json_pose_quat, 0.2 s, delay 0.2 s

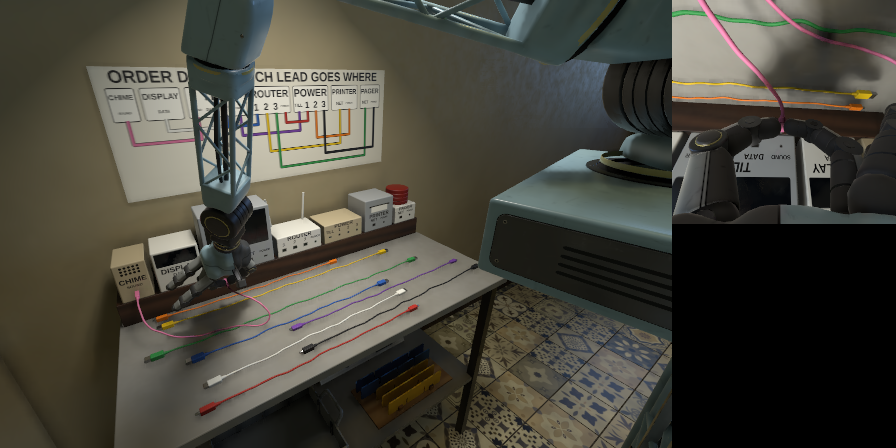R 793 279 891, 48 -5 -88, 16 99 3, 2, tips 0 -16 158, 30 126 156, 0 10 161, -30 126 155. Base. Camera 67 530 1366, 68 -62 -40, -68 -73 -2
{"arm": {"position": [0.793, 0.279, 0.891], "rotation": [0.247, 0.079, 0.966, -0.007], "gripper": 0.002, "thumb": [0.000, -0.016, 0.158], "index": [0.030, 0.126, 0.156], "middle": [0.000, 0.010, 0.161], "ring": [-0.030, 0.126, 0.155]}, "base": [0.000, 0.000, 0.000]}

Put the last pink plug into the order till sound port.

{"arm": {"position": [0.817, 0.276, 0.898], "rotation": [0.247, 0.080, 0.966, -0.007], "gripper": 0.000, "thumb": [0.000, 0.001, 0.147], "middle": [0.000, -0.019, 0.139], "ring": [-0.030, 0.126, 0.156]}}
